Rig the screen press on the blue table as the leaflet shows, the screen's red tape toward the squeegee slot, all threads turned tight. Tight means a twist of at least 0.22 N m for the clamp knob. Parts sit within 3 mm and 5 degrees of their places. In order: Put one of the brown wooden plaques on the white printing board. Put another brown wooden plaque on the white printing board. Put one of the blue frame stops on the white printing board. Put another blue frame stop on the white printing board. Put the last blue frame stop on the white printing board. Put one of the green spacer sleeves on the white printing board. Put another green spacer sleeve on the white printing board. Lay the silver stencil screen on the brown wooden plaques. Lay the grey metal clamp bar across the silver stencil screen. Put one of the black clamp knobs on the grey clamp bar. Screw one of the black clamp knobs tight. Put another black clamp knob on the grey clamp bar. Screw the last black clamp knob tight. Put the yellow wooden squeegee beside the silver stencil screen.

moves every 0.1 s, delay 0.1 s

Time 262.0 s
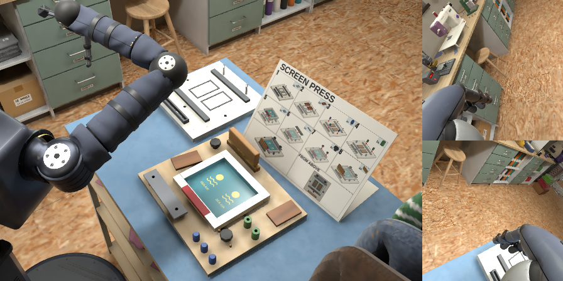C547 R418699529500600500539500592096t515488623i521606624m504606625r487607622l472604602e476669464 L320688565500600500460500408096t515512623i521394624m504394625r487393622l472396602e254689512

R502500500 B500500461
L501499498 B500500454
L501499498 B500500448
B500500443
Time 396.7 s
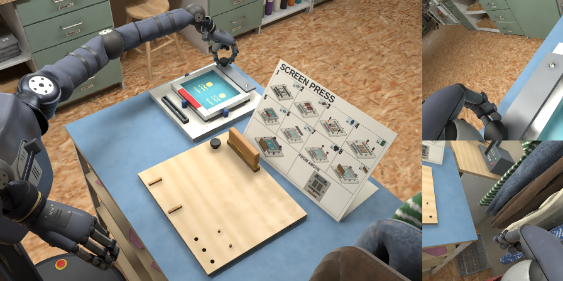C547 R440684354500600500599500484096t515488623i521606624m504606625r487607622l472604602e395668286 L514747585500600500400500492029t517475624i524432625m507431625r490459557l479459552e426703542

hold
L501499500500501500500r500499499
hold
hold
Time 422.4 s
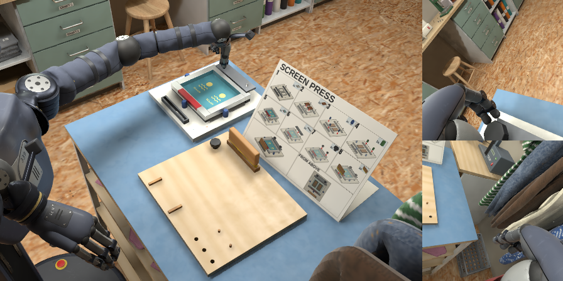C547 R441685354500600500599500484096t515488623i521606624m504606625r487607622l472604602e395668286 L514748585501600500500500400041t515481625i524425625m506425625r490459565l478461558e436703535

L499501498
hold
L499500500499500500500
L500500500
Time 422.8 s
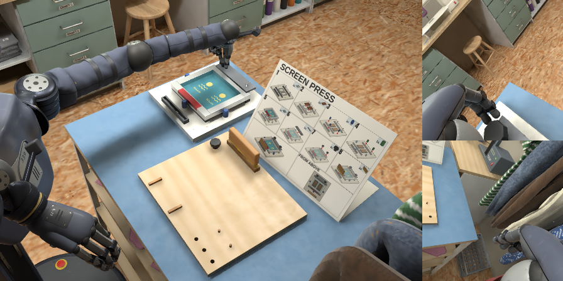C547 R440685354500600500599500484096t515488623i521606624m504606625r487607622l472604602e395668286 L514748585500600501520501402041t515481625i524425625m506425625r490460566l479461560e445701528

hold
Lt500497500i499503500m500503500
Lt500489500i499511500m500511500
L499500500500502500500t500495499i499502499m500502499
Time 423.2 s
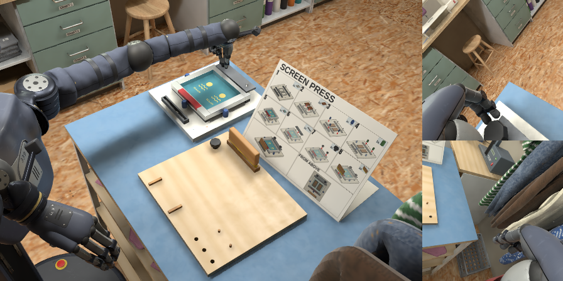C547 R441685354500600500599500484096t515488623i521606624m504606625r487607622l472604602e395668286 L515748585500600500520500402038t516480625i524427625m506427625r490460566l479461560e445701527

L499500500500505500500t500490498i500504499m500504499r500500497l500500498
L500500499500510500500t501485496i499505498m500506497
L500500501500522500500t500485496i499507499m500508498r500500497l501500497
L500499501500536500500t500485496i499508498m500509497r500500497
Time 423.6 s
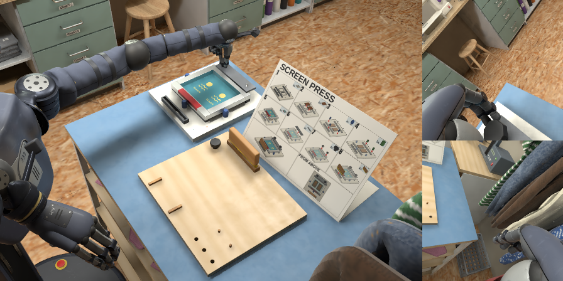C547 R441685354500600500599500484096t515488623i521606624m504606625r487607622l472604602e395668286 L514748585500600500512500401030t516474624i523430625m506429625r490460564l479461558e441702531

L499499501500544500500t500484496r500500497l501500498
L499499501499546500500i500507499r500500497l500500498e459494524
L500499500499546499500r500500497l500500498
L500499500500546499500
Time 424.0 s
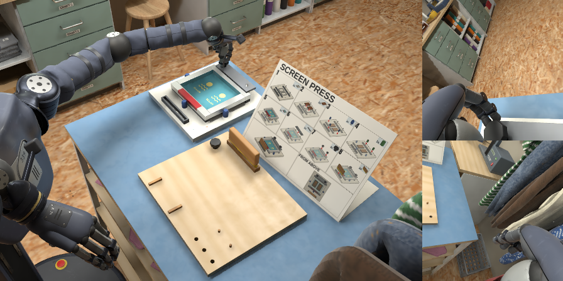C547 R440684354500600500599500484096t515488623i521606624m504606625r487607622l472604602e395668286 L514748585499600500454500411029t516475624i523431625m506431625r490460561l479460555e425702543

L500499500500543499500r500499497l500499498
L500499501500540499500
L501499501500538499500
L501499501500536499500r499499498l500499498
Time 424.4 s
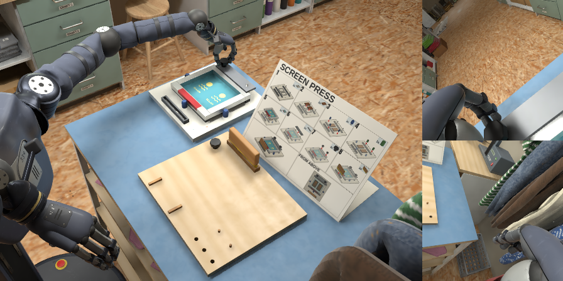C547 R440685354500600500599500484096t515488623i521606624m504606625r487607622l472604602e395668286 L514748585499600500410499457029t516475624i524432625m507430625r491459558l479460553e418701546

L501499501500534500500
L501499500500524499500
Lm499507498r500498499
hold
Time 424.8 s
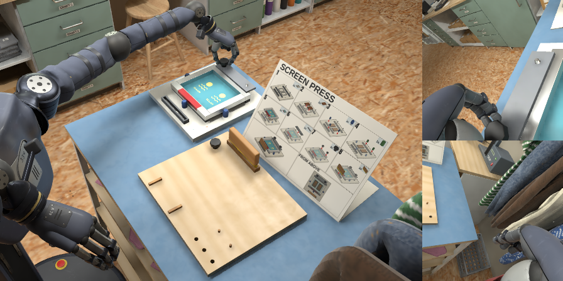C547 R440685354500600500599500484096t515488623i521606624m504606625r487607622l472604602e395668286 L514748585500600500400500502029t517475625i524432625m507431625r490458556l478459551e427702542

hold
L501499500499498500500t498485496i499505498m500506498
L501500500499495500500t499494498i500502499m500502499
L501499500500487500500t500501500i500499500m500499500r500501500
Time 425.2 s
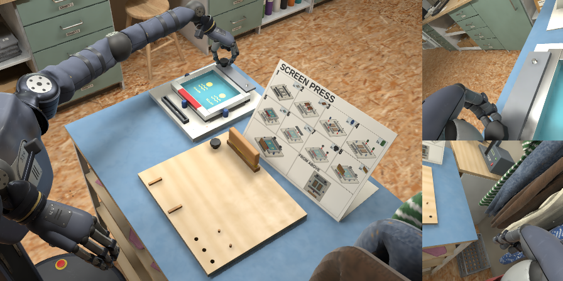C547 R440685354500600500599500484096t515488623i521606624m504606625r487607622l472604602e395668286 L514748585500600500400500502029t516475624i524432625m506431625r490457556l478459551e426702542

L501499500500479500500t501501500i500498500m500498500
L500500500500471500500t501502500i500496500m500496500
L500500499500465500500t501503500i500495500m500495500e485492509
L500500499500461500500t500504500r500502502l500500502
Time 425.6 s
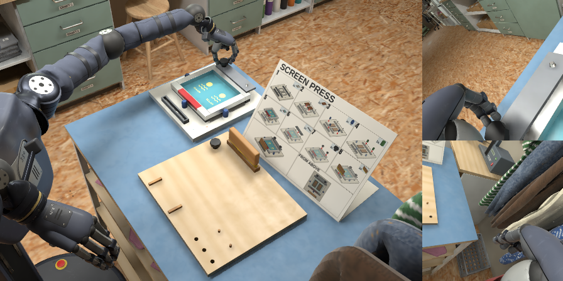C547 R440684354500600500599500484096t515488623i521606624m504606625r487607622l472604602e395668286 L514748585500600500403500474033t516478625i524430625m506429625r490458556l478459551e420702545

L500500500499458500500t499503500r500502506l500501503
L500501500500456500500t499501500l501502506
L501500500500453500500l501502505
L501500500500449500500t499500500r500500502l500500503
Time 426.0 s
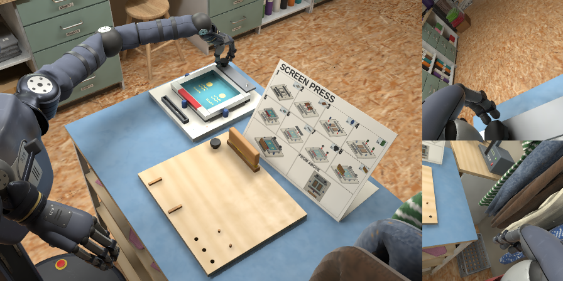C547 R440685354500600500599500484096t515488623i521606624m504606625r487607622l472604602e395668286 L514748585500600500436500423041t516481624i524426625m506425625r490460561l478460554e420701545

L500500499500452500500r500500502l500500502
L500500499500460501500r500500502l500500502
L500501500500465501500r500500502
L500501499500475501500r500500502
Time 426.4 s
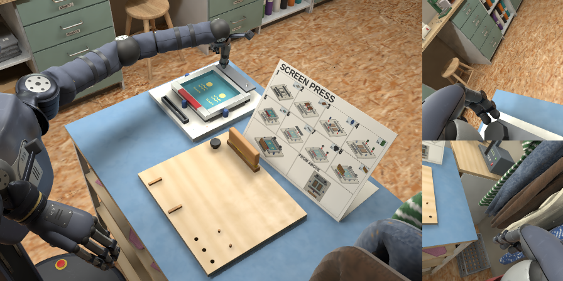C547 R441685354500600500599500484096t515488623i521606624m504606625r487607622l472604602e395668286 L514748585501600500499500400041t515481624i524426625m506425625r490460563l479461558e436703535

L499501498r500500502
hold
hold
hold
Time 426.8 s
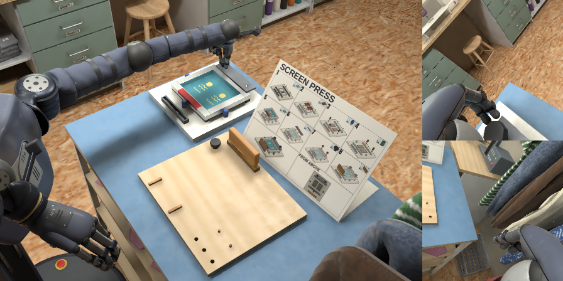C547 R441685354500600500599500484096t515488623i521606624m504606625r487607622l472604602e395668286 L514748585500600501520500402041t515481624i524426625m506425625r490460566l479461559e445702528

hold
Lt500494500i500505500m500505500
L500500499500502500500
L499499499500506500500t500494499i499502500m500502500
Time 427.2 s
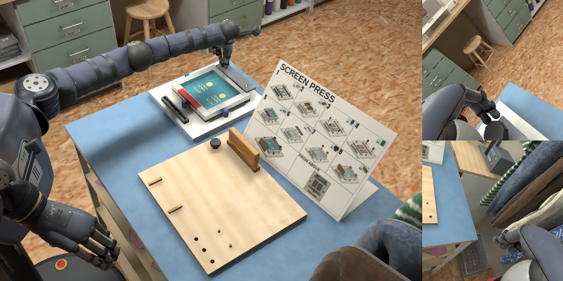C547 R441685354500600500599500484096t515488623i521606624m504606625r487607622l472604602e395668286 L514748585500600500520500402036t515479625i524428625m506428625r490460566l479461559e444702528

L499500500499512500500t500498500i500502500m500502500
L500500501499525500500t500501500i500499500m501500500e468502525
L500499501500539500500t500494499i500504499m500503499r500500499
L499500500500545500500t500487497i499506499m500506498r500500497l500500497
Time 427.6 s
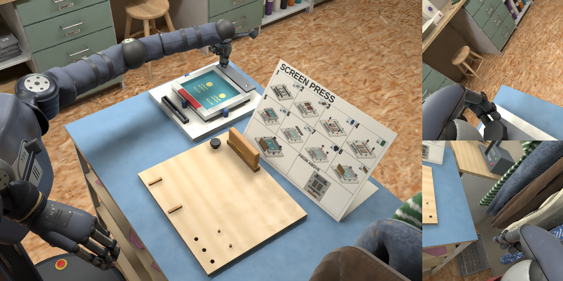C547 R441685354500600500599500484096t515488623i521606624m504606625r487607622l472604602e395668286 L515748585500600500491500400033t516477624i524430625m506429625r490460566l479461559e432703538

L499499500499546499500t501482496i499508499m500508498l501500497
L499499500499546499500t500484496r500500497
L500499501500545499500t500484496i499507499m500509498r500500497l501499498
L500499501500542499500i499508498l500500498
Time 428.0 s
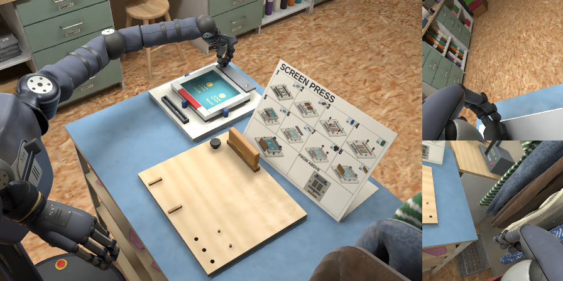C547 R440685354500600500599500484096t515488623i521606624m504606625r487607622l472604602e395668286 L514748585499600500430499428028t516474624i524431625m506430625r490460562l479461556e419701546

L500499501500540499500r500500497l500500498
L501499501500538499500r500500497l500500498
L501499501500536500500
L501499501500533500500t498483495i499506498m500507497r500499498l500499498
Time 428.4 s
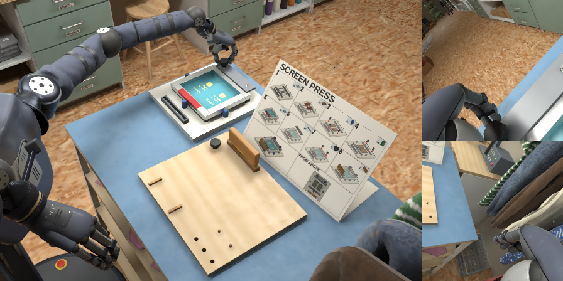C547 R440685354500600500599500484096t515488623i521606624m504606625r487607622l472604602e395668286 L514748585500600500404500472028t517475624i524432625m506431625r490460559l479460554e419702545

L501499500499521499500
hold
Li499506499m500506498r499499499l500499499
hold
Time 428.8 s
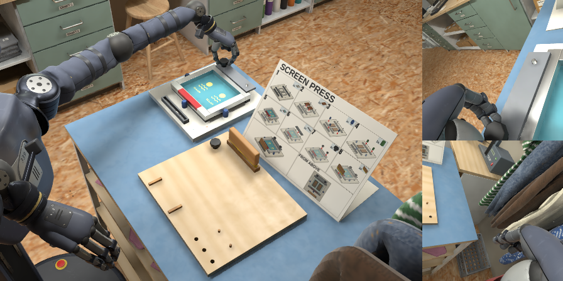C547 R441685354500600500599500484096t515488623i521606624m504606625r487607622l472604602e395668286 L514748585500600500400500504028t517475624i524433625m506432625r491459558l479459552e428702541

Lt498487497i499505499m500505499
L501499500500498500500t499496499i500502499m500502499r501500500
L501499500500495500500t500501500i500499500m500499500l500501501
L500500501500487500500t500502500i500498500m500498500e484496510
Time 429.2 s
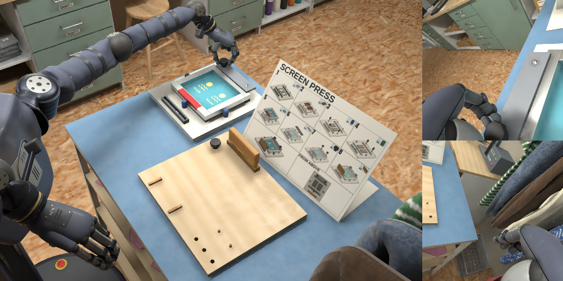C547 R440685354500600500599500484096t515488623i521606624m504606625r487607622l472604602e395668286 L514748585500600500400500503029t517476624i524432625m506431625r490459557l478458551e428702541

L500500501500479500500t500503500i500496500m500496500
L499500500500471499500t500503500i500495500m500496500
L500500499500465499500i500497500
L500500499500461500500r499501502l501500501
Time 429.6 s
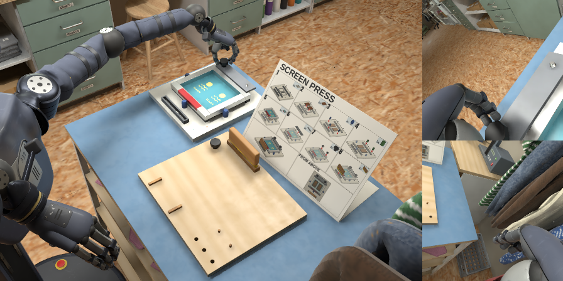C547 R440685354500600500599500484096t515488623i521606624m504606625r487607622l472604602e395668286 L514748585500600500406500467038t516480625i524428625m506427625r491459557l478459552e418700546

L501500499500459500500t499501500i500499500m500499500l501501504
L501500500500457500500r499501506l500501503
L501500500500453500500i500499500r500500504
L500500500500450500500i500499500r500500503l500500502
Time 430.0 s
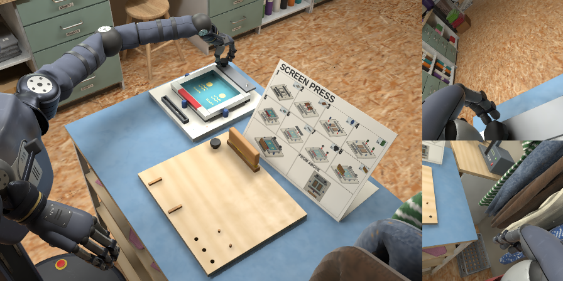C547 R440685354500600500599500484096t515488623i521606624m504606625r487607622l472604602e395668286 L514748585500600500442500418040t516481625i524427625m506426625r490460561l478460555e423701544

L500500499500452500500r500500502
L501500499499457500500r500500502
L500500499499465501500r500500502l500500502
L499500498500480501500r500500502
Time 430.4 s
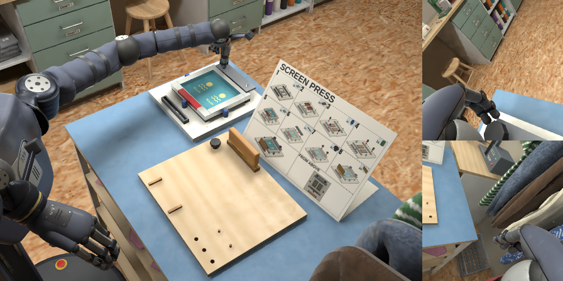C547 R440685354500600500599500484096t515488623i521606624m504606625r487607622l472604602e395668286 L515748585501600500499500400040t516481625i524426625m506426625r490460564l478460557e436703535

hold
Lr500500501l501500501
hold
hold
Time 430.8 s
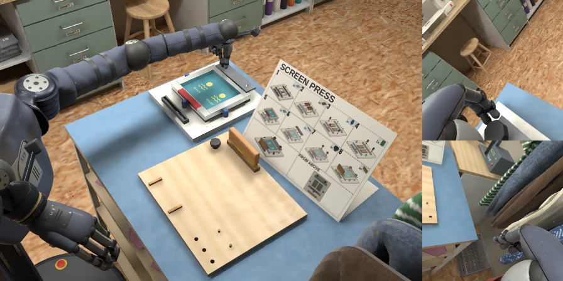C547 R440684354500600500599500484096t515488623i521606624m504606625r487607622l472604602e395668286 L514748585501600500517500401041t516481625i524426625m506426625r490460566l479461559e443702530

L501500499500501501500t499498500i500501500m500501500
L500500500500503500500t499489500i500509500m500510500
L499500500500506500500t500496499i500501500m500501500
L499500501499512500500t501491498i500503500m500503499r500500498l500500499
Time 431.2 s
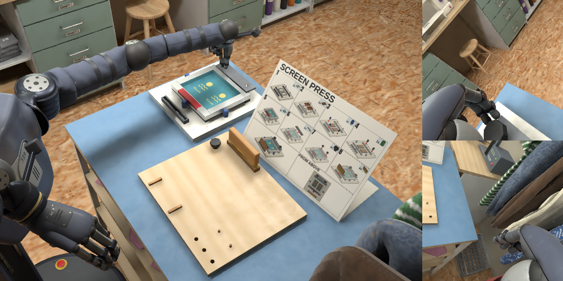C547 R441685354500600500599500484096t515488623i521606624m504606625r487607622l472604602e395668286 L515748585500600500515500401036t515479625i524428625m506428625r490460566l479461559e442702530

L500500500499530500500t501488497i499504499m500504498r500500497l500500497
L500500500500547500500t501485496i499507499m500507498e450499534
L499499501500554500500i499505499r500500497
L499499501499554499500t500484496i499506499m500509498r500500497l501499498
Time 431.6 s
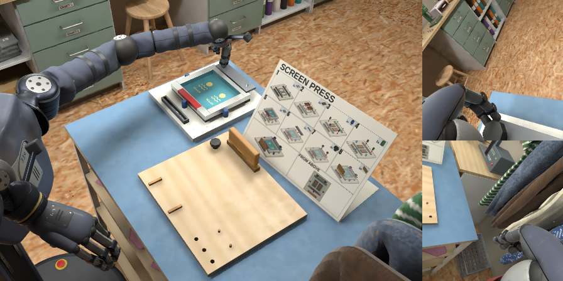C547 R441685354500600500599500484096t515488623i521606624m504606625r487607622l472604602e395668286 L515748585499600500473500404029t516474624i523431625m506429625r490460563l479460557e429703540

L499499501500549499500l501499498
L500499501500544499500r500500497l501499498
L500499501500540499500t498485496l500500498
L500499501500537499500r500499497l500500498
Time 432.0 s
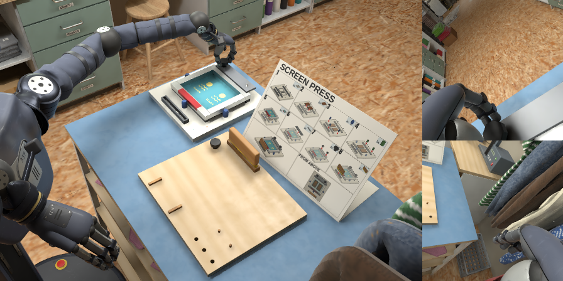C547 R440685354500600500599500484096t515488623i521606624m504606625r487607622l472604602e395668286 L514748585499600500415499447028t517474624i523431625m506430625r490460560l479460554e418701546

L501499502500536499500
L501499502499533499500l500499498
L501499501499521499500
Lt496484496m500506498r499499499
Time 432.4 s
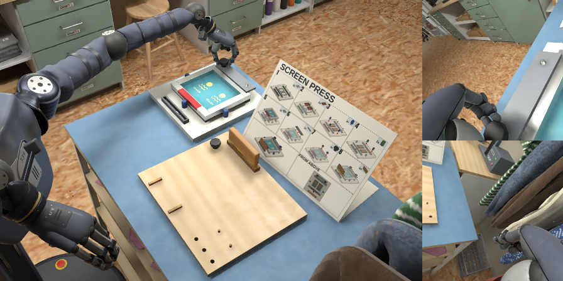C547 R440684354500600500599500484096t515488623i521606624m504606625r487607622l472604602e395668286 L514748585500600500400500497028t518475624i523432625m506431625r490459558l479459552e425702542

hold
hold
L501499501500498500500t498492498i500502499m500503499
L501499501501495500500t501500500i500501500m500501500r501500500
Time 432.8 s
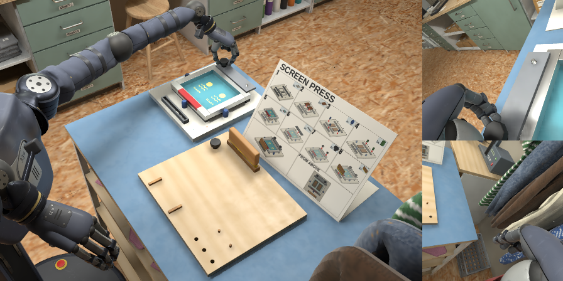C547 R440684354500600500599500484096t515488623i521606624m504606625r487607622l472604602e395668286 L514748585500600500400500504028t517475624i523432625m506431625r490458557l478459551e428702541

L501499501501487500500t501501500i500498500m500499500
L500499501500479500500t501502500i500497500m500497500
L500500500499471499500t500503500i500495500m500496500e479493512
L500500499500465499500m500496500
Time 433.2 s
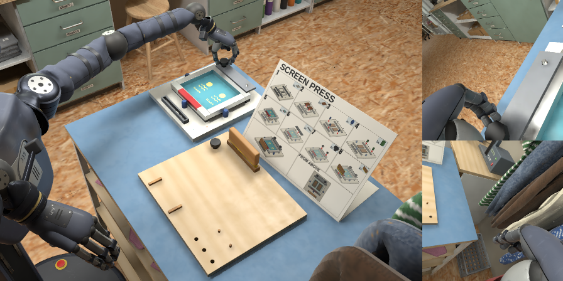C547 R440684354500600500599500484096t515488623i521606624m504606625r487607622l472604602e395668286 L514748585500600500402500480034t517478624i523430625m507429625r491458557l479459551e420701545

L500500498500461500500t500502500
L501500499499459500500t499501500r500502503l500502502
L501500500499457500500i500499500m500499500r499501506l500502505
L500501500500453500500t498501500l500502505
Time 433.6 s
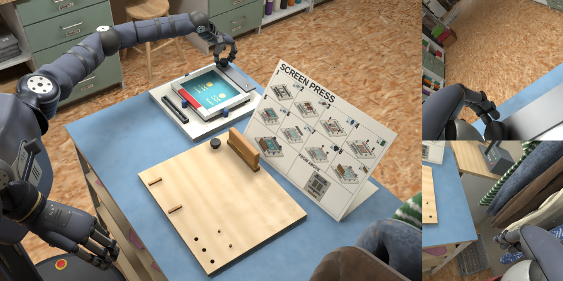C547 R440685354500600500599500484096t515488623i521606624m504606625r487607622l472604602e395668286 L514748585500600500424500435039t517480624i523427625m507426625r491459557l479459552e419700546

L500500500500450500500i500499500r500500504l500500503
L500499500500452500500r500500502l500500502
L501500499500457501500r500500502
L500501499500465501500r500500502l501501502
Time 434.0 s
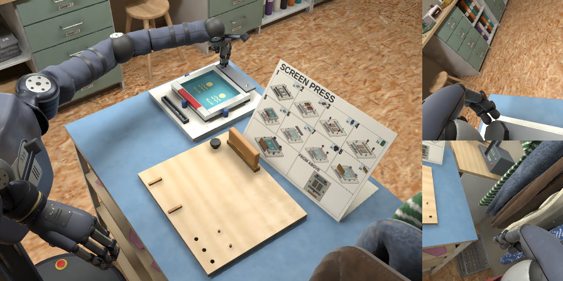C547 R440684354500600500599500484096t515488623i521606624m504606625r487607622l472604602e395668286 L514748585501600500484500401040t515481624i523426625m507425625r490460563l478461556e431703539

L499501498500480501500r500500502l501500502
hold
Ll500500501
Ll500500501
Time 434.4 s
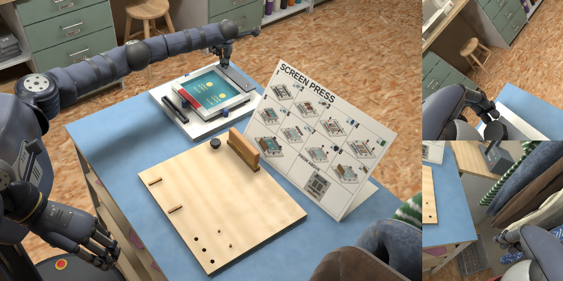C547 R441685354500600500599500484096t515488623i521606624m504606625r487607622l472604602e395668286 L514748585500600500517500401041t515481624i523426625m507425625r490460566l479461559e443702529

hold
L501500499t500498500i500501500m500502500
Lt500489500i500509500m500510500
L500499500500502500500t500496500i500501500m500502500
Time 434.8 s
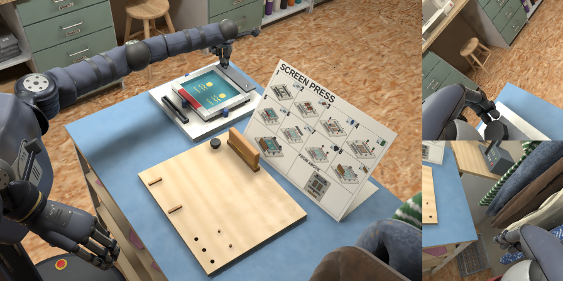C547 R441685354500600500599500484096t515488623i521606624m504606625r487607622l472604602e395668286 L514748585500600500517500401039t515480625i523426625m507426625r490460566l479461560e443702529

L499500500500505500500t500491498i500504499m500504498r500500498l500500498
L500500500500509500500t501487496i499505498m499505497r500500497
L500500501500524500500t501485496i499507499m499508498l501500497e472499524
L500500501500543500500t500485496i499507499m500508498r500500497l501499497
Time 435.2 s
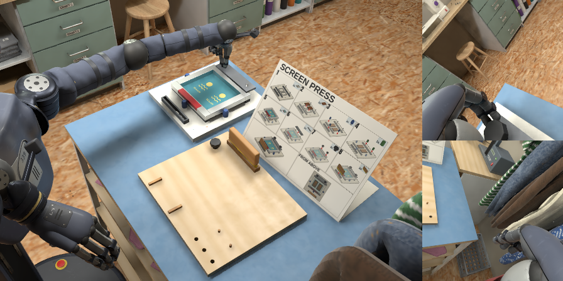C547 R440685354500600500599500484096t515488623i521606624m504606625r487607622l472604602e395668286 L514748585500600500509500400030t516475624i524430625m506430625r490460564l479461558e440703532

L499499500499553500500r500500497
L499499500499556500500l501500498
L500499501500552499500r500500497l500500498
L500499500500545499500
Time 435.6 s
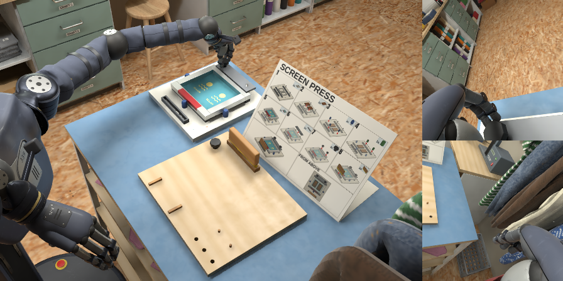C547 R440684354500600500599500484096t515488623i521606624m504606625r487607622l472604602e395668286 L514748585499600500434499425029t516474624i523431625m506431625r490460561l479460555e419701546

L500499501500541499500r500499497l500500498
L501499501499538499500
L501499501499536499500l500499498
L501499501500534499500
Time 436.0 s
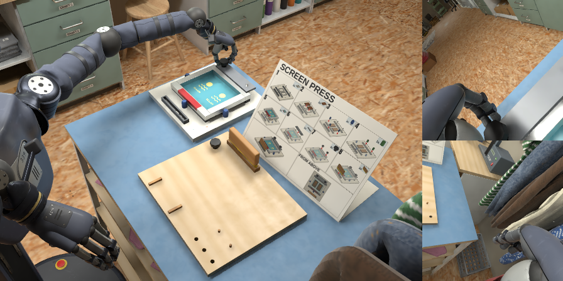C547 R440684354500600500599500484096t515488623i521606624m504606625r487607622l472604602e395668286 L514748585499600500405499469029t516475624i523432625m506431625r491459558l479460553e419701546

L501499500500524499500t498484496m500506498r499499499
L501499499500511500500
hold
Lr500499499l500499499
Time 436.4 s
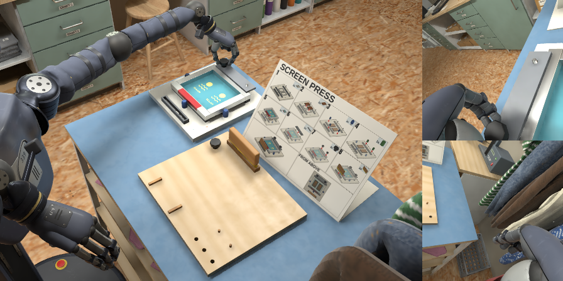C547 R440685354500600500599500484096t515488623i521606624m504606625r487607622l472604602e395668286 L514748585500600500400500503029t517475624i523432625m506432625r490458557l478459552e427702541

Lt498485496i500504499m500505498
L501499500500498500500t499493499i500502500m500502500
L501499500500496500500t500501500i500499500m500499500r500501501l500501501
L501499500500490500500t500502500i500498500m500498500
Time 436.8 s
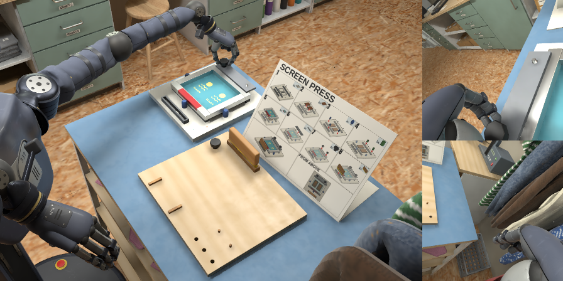C547 R440685354500600500599500484096t515488623i521606624m504606625r487607622l472604602e395668286 L514748585500600500400500502030t516476624i524432625m506431625r490458556l478458551e427702541

L500500500500482500500t500502500i500497500m500497500
L500500500500473500500t500502500i500496500m500496500
L500500500500466500500t501502500i500498500
L500500499500463499500
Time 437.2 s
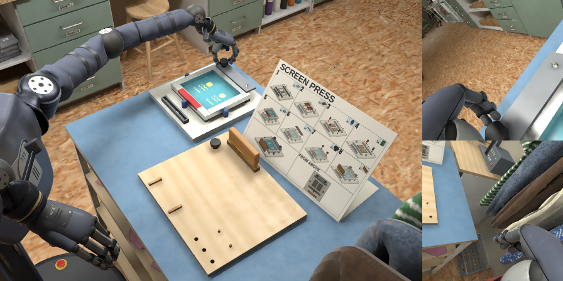C547 R440684354500600500599500484096t515488623i521606624m504606625r487607622l472604602e395668286 L514748585499600500404500471036t516479624i524428625m506428625r490459557l478459552e420702545

L500500499500460499500t500502500i500499500r500500502l501500502
L500500500499457500500t499501500m500499500r500501504e512498496
L501500500499453500500i500498500r500501503l501501505
L501500500500450500500r500501506
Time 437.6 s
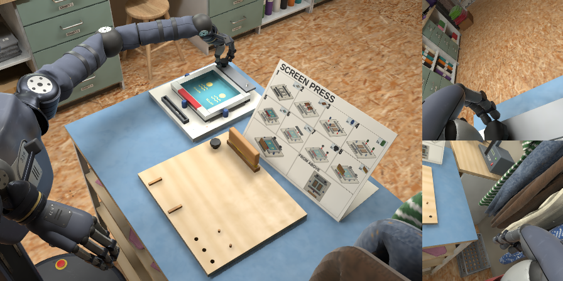C547 R440685354500600500599500484096t515488623i521606624m504606625r487607622l472604602e395668286 L514748585500600499446500416039t516481624i524427625m506426625r490460560l479460554e422701544

L500500499500451501500l500500503
L500500499500454501500t499500500r500499503l500500502
L500500499500463501500r500500502l500500502
L500500498500480501500l500501502
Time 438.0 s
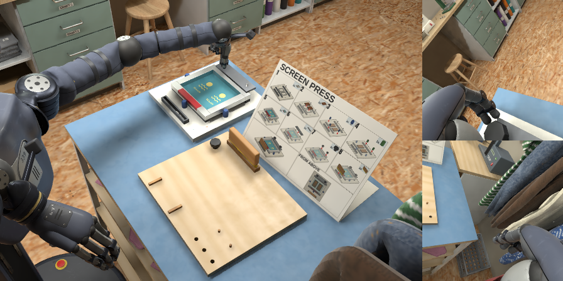C547 R440685354500600500599500484096t515488623i521606624m504606625r487607622l472604602e395668286 L515748585501600500503500400040t515481624i524426625m506426625r490460564l478460558e435702536

hold
Lr500500501
L499500501500500500500
Lt500493500i500506500m500506500
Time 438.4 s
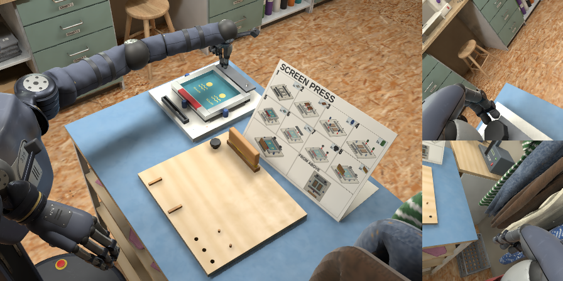C547 R440684354500600500599500484096t515488623i521606624m504606625r487607622l472604602e395668286 L514748585500600500514500401040t515481624i524426625m506426625r490460566l478461559e442702530

L500500499500501500500t500498500i500503501m500502501
L500500499500504500500t501493499i500502500m500502500r500499499l501500499
L499500500500508500500t500496500i500504500l501500500
L500500500500517500500i500506500
